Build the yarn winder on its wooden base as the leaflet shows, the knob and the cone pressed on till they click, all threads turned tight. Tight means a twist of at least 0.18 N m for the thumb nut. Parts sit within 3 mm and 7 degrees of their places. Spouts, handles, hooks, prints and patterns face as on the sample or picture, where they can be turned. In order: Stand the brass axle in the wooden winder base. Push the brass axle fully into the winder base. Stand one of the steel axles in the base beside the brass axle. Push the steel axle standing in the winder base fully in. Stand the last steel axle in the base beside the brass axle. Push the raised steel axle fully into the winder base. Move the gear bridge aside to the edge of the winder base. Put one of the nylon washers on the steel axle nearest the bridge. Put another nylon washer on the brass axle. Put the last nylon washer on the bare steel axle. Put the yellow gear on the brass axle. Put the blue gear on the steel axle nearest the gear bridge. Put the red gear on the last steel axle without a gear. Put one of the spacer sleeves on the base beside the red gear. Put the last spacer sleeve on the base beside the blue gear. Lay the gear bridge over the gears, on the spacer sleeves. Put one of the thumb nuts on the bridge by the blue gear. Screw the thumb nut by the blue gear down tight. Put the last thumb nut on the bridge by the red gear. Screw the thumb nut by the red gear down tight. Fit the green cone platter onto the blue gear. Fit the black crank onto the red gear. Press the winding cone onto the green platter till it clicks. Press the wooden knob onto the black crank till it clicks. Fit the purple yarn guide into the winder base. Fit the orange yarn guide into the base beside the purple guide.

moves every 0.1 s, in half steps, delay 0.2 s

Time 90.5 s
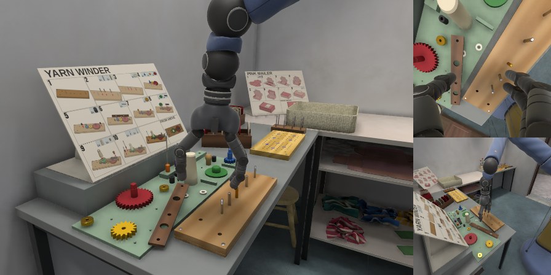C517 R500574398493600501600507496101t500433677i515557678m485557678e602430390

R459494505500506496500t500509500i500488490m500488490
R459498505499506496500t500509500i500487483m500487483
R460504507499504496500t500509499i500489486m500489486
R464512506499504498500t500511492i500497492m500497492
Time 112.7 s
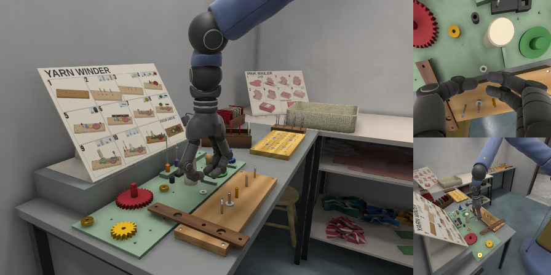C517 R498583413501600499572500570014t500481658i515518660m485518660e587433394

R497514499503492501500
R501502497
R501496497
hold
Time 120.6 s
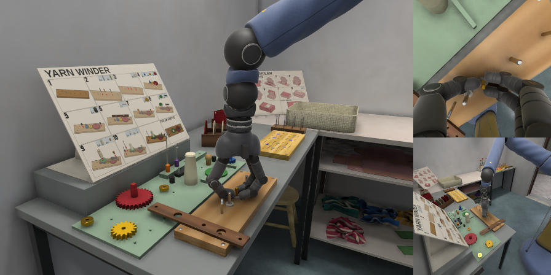C517 R518592405500600501596500528007t500484658i515514660m485514659e609444396

Rm500501500
hold
R501490497
R501480497
R501464497
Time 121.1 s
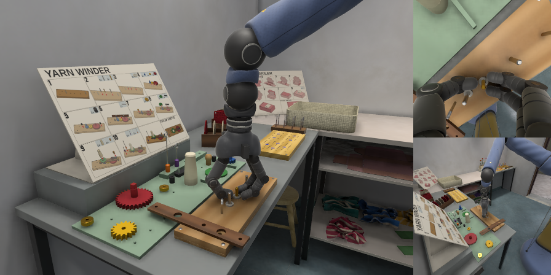C517 R518592405500600501596500528015t500480659i515518660m485518660e610444396

R500450500
R496440519499496498500
R491438544499490498500
R487452572501484497500
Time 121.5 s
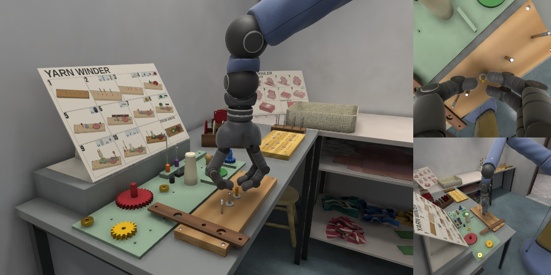C517 R518584405500600501596500528015t500480659i515518660m485518660e611440394

R484474592501482497500
R482490603501480497500
R482498603503478497500
R484500603503476497500
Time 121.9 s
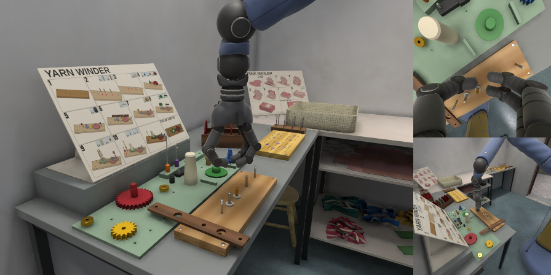C517 R515576421501600501592498539015t500480659i515518660m485518660e607434391

R483500601505474496500
R483500601505474496500
R483500601505474496500
R483502601506474498500
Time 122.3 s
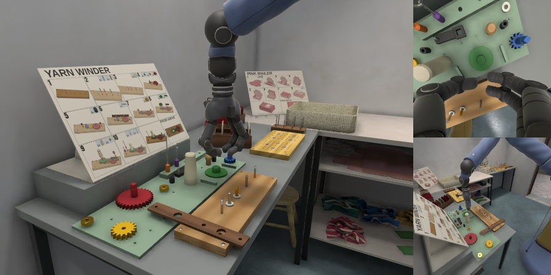C517 R511577444504600502583495555015t500480659i515518660m485518660e594433393

R484502603506476498500
R484504603504478499500
R483508601504478499500
R486520591506482498500
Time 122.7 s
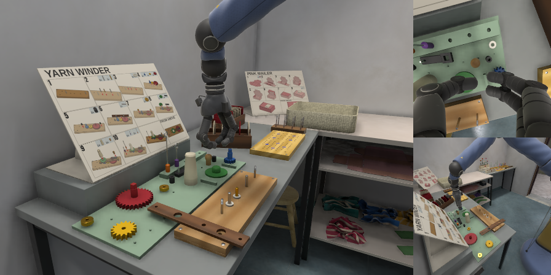C517 R507578466506600505572492569015t500480659i515518660m485518660e578435395

R488532573506486500500
R493538548504490500500
R498536522503494501500
R500522506
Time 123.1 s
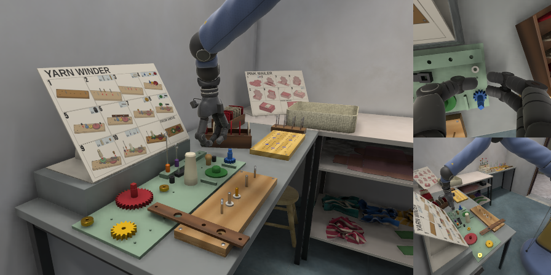C517 R504584484507600507562490578015t500480659i515518660m485518660e563442398

R502506499
R500498496503500501500
hold
hold
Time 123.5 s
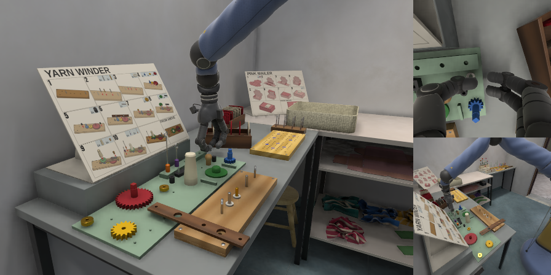C517 R504588486507599508561490579015t500480659i515518660m485518660e560446399

R500506496
R500518494502500499500
R500524494
R498518494
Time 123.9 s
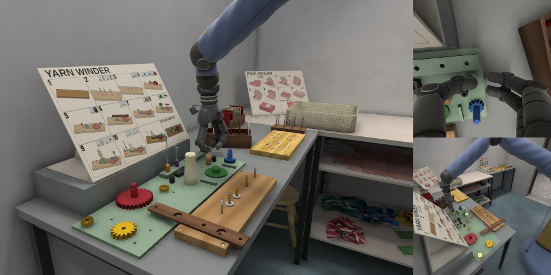C517 R503590486507599508561489579015t500480659i515518660m485518660e560446399

R500510496
R501504497
R503502497
R506502498
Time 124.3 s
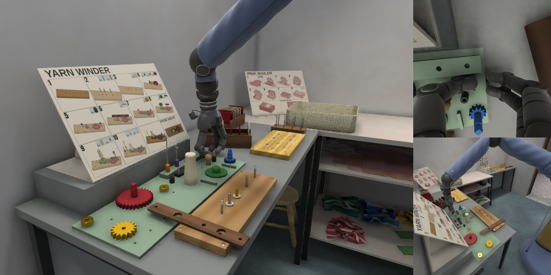C517 R503594486507599509561489579015t500481658i515518660m485518660e559448400

R511502500
R519502504
R524500506
R526500505t500498502
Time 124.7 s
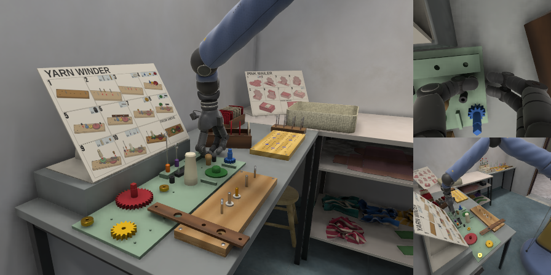C517 R504594486507599509561489579014t500482657i515518660m485518660e560449400

R520500503
Rt500497503
hold
hold
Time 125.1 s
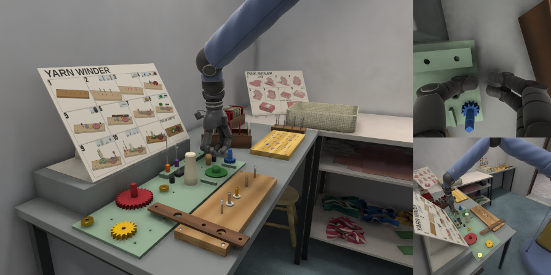C517 R508594487507599509561489579014t500482657i515518660m485518660e562448401

R500492496
R499484492498502501500t500497503
R490478485493508505500
R483478479489514511500t500501499
R481482479489514511500e518522512
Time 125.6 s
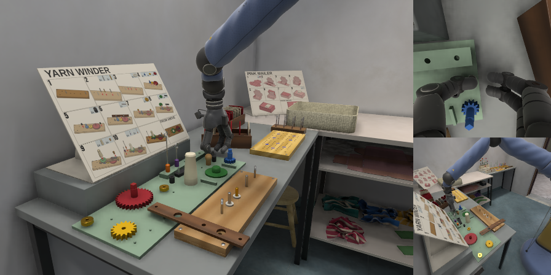C517 R508593487506599508561490578016t500479660i515518660m485518660e563448400

R486490482492510507500e511522511
R491494488t500501499e498518507
hold
hold
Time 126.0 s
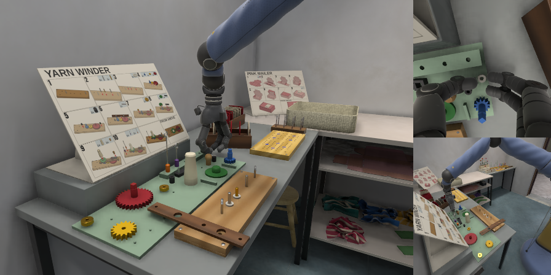C517 R504590483500600501568499573015t500480659i515518660m485518660e567449401

hold
hold
R506510498
R507522497
R506522498
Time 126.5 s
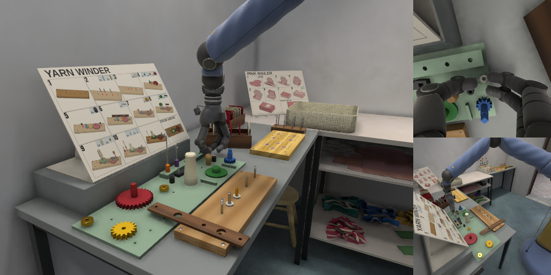C517 R504590483500600500569500573015t500480659i515518660m485518660e568449402

R502512499
R501504497
R500502496
hold
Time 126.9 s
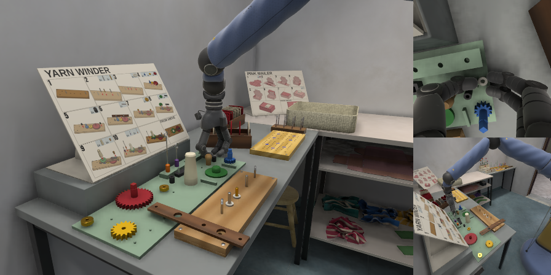C517 R505595483500600500569500573015t500480659i515518660m485518660e567452403

R501500497
Rt500504500i500496500m500496500
Ri500495500
Rt500504500m500495500
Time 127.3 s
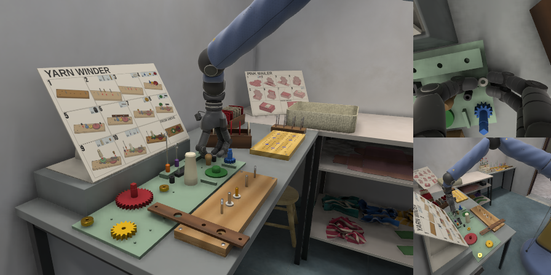C517 R505595483500600500569500573014t500481658i515518660m485518660e567452403

Rt500503500i500495500m500496500
Rt500498500i500495500m500496500
Ri500495500m500495500
Ri500495500m500495500
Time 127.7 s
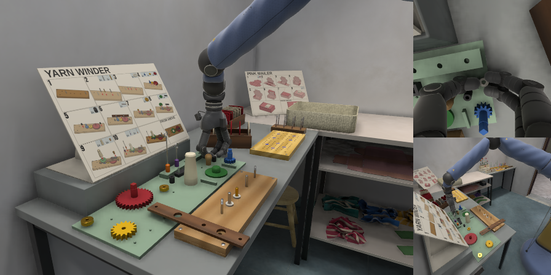C517 R505595483500600500569500573006t500485658i515513660m485514660e567452403

Ri500496500m500495500
Rt500502500i500500499m500500499
Rt500504499i500499499m500499499
hold
hold
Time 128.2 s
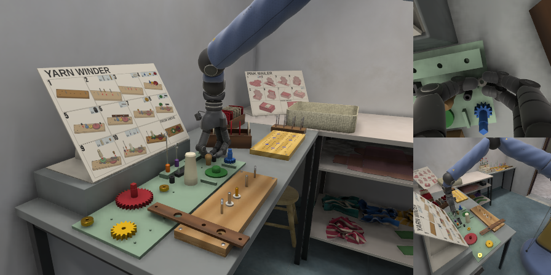C517 R505595483500600500569500573006t500482658i515510660m485511660e567452403

R503488497
R504474494
R507452484500504500500
R508438471500508500500t500504499i500497499m500497499
R516434449500514500500
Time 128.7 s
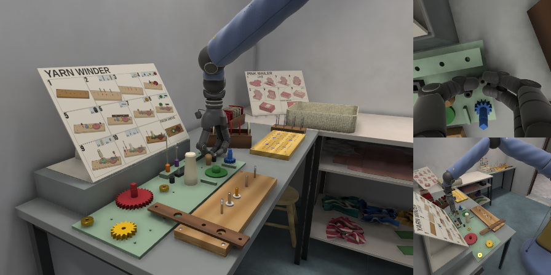C517 R505593482500600500569500573005t500483658i515510660m485511660e568450402

R524438429499516498500
R530450411499520498500e551452476
R532464400497524499500e558458478
R535474392497526499500
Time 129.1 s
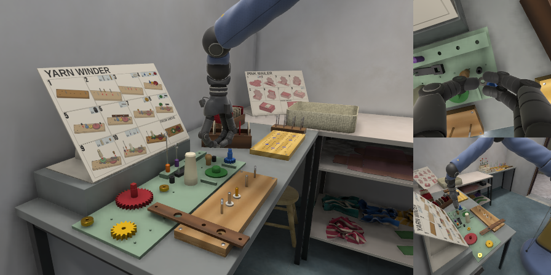C517 R509580471500600501576499565005t500483659i515510660m485512661e578441398

R537482391497526499500
R537486391497526499500
R535486392497526499500
R534490390497524499500
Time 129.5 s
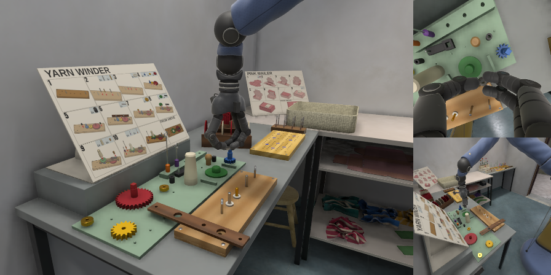C517 R516575449500600501587500550005t500483659i515510660m485512661e595433393

R535498392497522499500
R531514404497518499500e556530502
R524530424499514498500e542542514
R514538454499508498500
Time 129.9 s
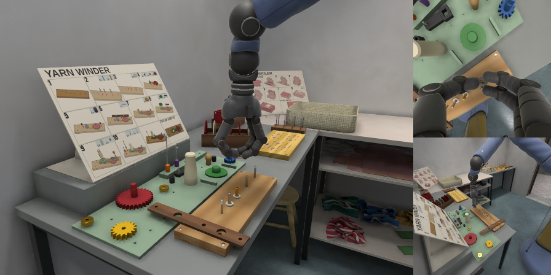C517 R524574427500600501594500534005t500483659i515510660m485512661e611431389

R507534478497504499500
R501520491
hold
R501496497
